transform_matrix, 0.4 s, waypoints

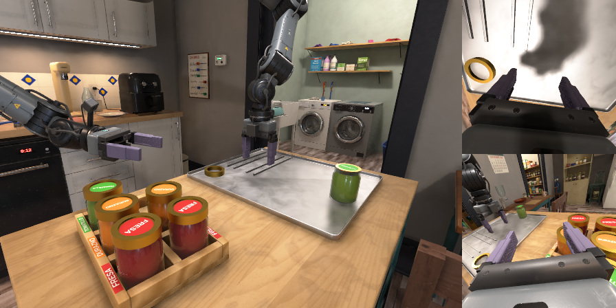R 241 4 173, 66 75 -10, 75 -66 0, 94. L 231 347 90, 0 1 -100, 95 30 0, 86. Base. Camera 809 -110 330, -81 50 -30, 52 86 1
right matrix: 0.066 0.751 0.657 0.241 0.073 -0.660 0.748 0.004 0.995 -0.001 -0.098 0.173; gripper: 0.094
left matrix: -0.301 0.954 0.001 0.231 0.954 0.301 0.005 0.347 0.005 0.002 -1.000 0.090; gripper: 0.086
base: 0.000 0.000 0.000

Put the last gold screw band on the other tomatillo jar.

right matrix: 0.066 0.751 0.657 0.241 0.073 -0.660 0.747 0.003 0.995 -0.001 -0.098 0.173
left matrix: -0.695 0.719 -0.001 0.150 0.719 0.695 0.000 0.296 0.000 -0.001 -1.000 0.067
